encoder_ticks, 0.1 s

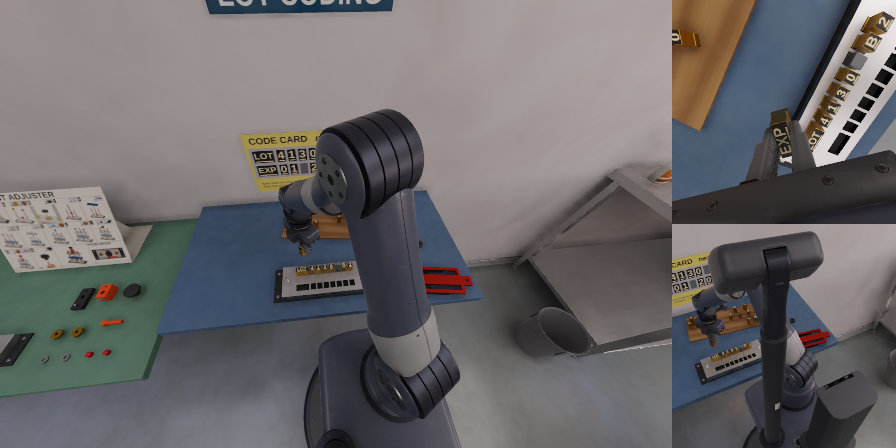R joints -28 35 95 0 50 78, 434 202 101, 0 0 -100, -76 -65 0, 15. Torso joints 542. Base. Head -6 50. Camera 17 146 713, 63 -7 -77, -11 -99 0
1728,2448,3124,2053,2620,2930,15,542,0,0,2048,1977,2621

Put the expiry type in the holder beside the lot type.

1668,2394,3229,2053,2568,3246,0,542,0,0,2048,1977,2621
